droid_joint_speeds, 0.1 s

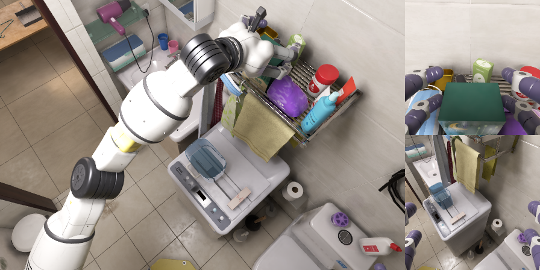R joints 105 68 -33 124 107 -99 125, 479 -400 1492, 72 37 -59, 48 -88 3, 202, tips 29 -117 235, 29 116 235, -29 116 235, -29 -116 235. L joints 118 -3 -58 33 -116 69 -76, 1040 -24 1636, 82 -35 -45, -39 -92 0, 106, tips 29 65 235, 29 -66 235, -29 -69 235, -29 69 235. Torso joints 623. Camera 410 -55 2219, 39 16 -91, 41 -91 1

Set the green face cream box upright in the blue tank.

[0.00, 0.00, 0.00, 0.00, 0.00, 0.00, 0.00, 0.00, 0.000, 0.000, 0.000, 0.000, 0.000, 0.000, 0.000, 0.000, 0.000, 0.000, 0.000, 0.000, 0.00, 0.00, 0.00, 0.00, 0.00, 0.00, 0.00, 0.47, 0.000, -0.043, 0.000, 0.000, 0.057, 0.010, 0.000, 0.059, 0.001, 0.000, -0.060, 0.011, 0.000]
